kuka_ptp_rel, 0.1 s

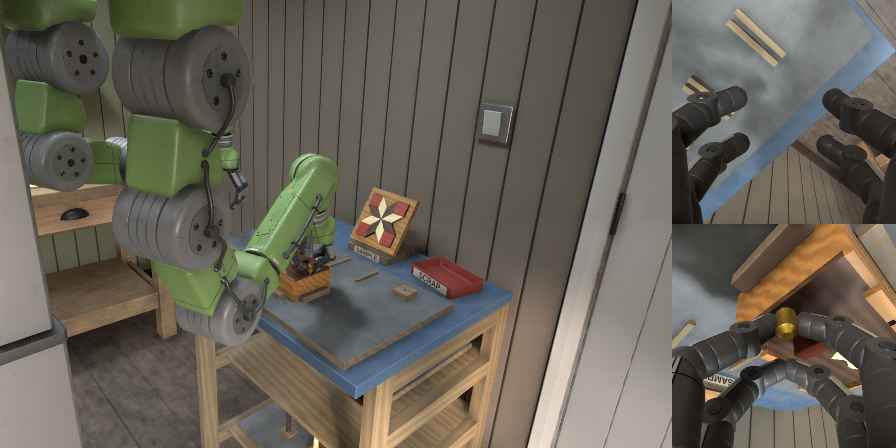R joints -18 -11 25 107 152 119 29, 471 -15 896, 33 33 -88, -68 73 2, 7, tips 18 -9 144, 18 14 144, -18 5 145, -18 -4 145. L joints 19 -15 80 49 117 152 45, 473 331 943, -1 -1 -100, -61 80 0, 50, tips 19 33 147, 18 -33 147, -18 -33 147, -18 33 147. Torso joints 719. Base. Camera -212 -707 1347, 69 63 -35, 69 -72 5

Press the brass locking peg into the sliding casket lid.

R: GRIP(0.0)
L: GRIP(49.8)
